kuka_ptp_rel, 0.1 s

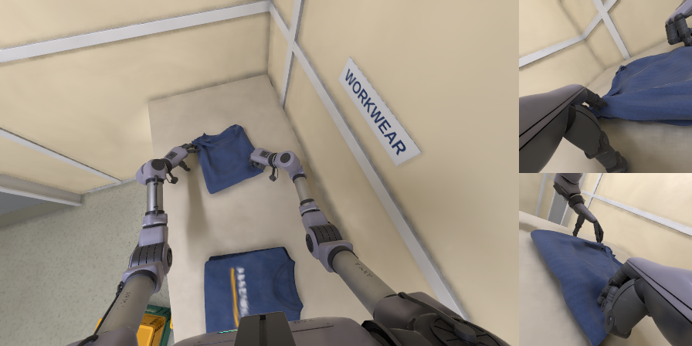R joints 21 -3 54 -127 54 108, 567 -12 19, 8 31 -95, 63 72 29, 0, tips 21 44 80, 20 44 123, 5 43 75, -11 40 66, -27 38 60. L joints 22 15 69 56 -52 -50, 624 283 30, 24 -23 -94, -81 49 -32, 95, tips 16 5 124, 26 -104 125, 5 -106 125, -16 -106 122, -39 -98 105. Torso joints 595. Base. Camera 217 -6 803, 36 -4 -93, -11 -99 0

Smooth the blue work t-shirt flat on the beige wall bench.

R: PTP_REL {A1 0.22, A2 0.02, A3 -0.22, A4 0.05, A5 -0.03, A6 -0.06}
R: SET_thumb({thumb_x -1.5, thumb_y -8.5, thumb_z 18.1})
R: SET_index({index_x 1.6, index_y 16.2, index_z 2.0})
R: SET_middle({middle_x 0.0, middle_y 6.0, middle_z 16.1})
R: SET_ring({ring_x 0.4, ring_y -0.5, ring_z 10.5})
R: SET_little({little_x 0.4, little_y -1.6, little_z 6.0})
L: PTP_REL {A1 0.23, A2 -0.05, A3 -0.23, A4 -0.01, A5 0.01, A6 -0.08}
L: GRIP(96.0)
